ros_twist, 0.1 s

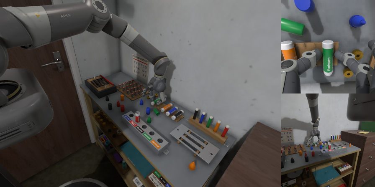R 726 47 34, 1 5 -100, 9 99 5, 28, tips 0 -27 175, 30 96 175, 0 25 179, -30 96 175. Base. Camera 145 -430 584, 57 61 -55, 74 -67 2

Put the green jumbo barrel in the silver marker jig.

twist: {linear: {x: 0.000, y: 0.000, z: 0.000}, angular: {x: 0.00, y: 0.00, z: 0.00}}
gripper: {position: 0.030}
thumb: {thumb_x: 0.000, thumb_y: 0.000, thumb_z: 0.000}
index: {index_x: 0.000, index_y: 0.024, index_z: -0.017}
middle: {middle_x: 0.000, middle_y: 0.000, middle_z: 0.000}
ring: {ring_x: 0.000, ring_y: 0.024, ring_z: -0.017}
cmd_vel: {linear: {x: 0.000, y: 0.000}, angular: {z: 0.00}}
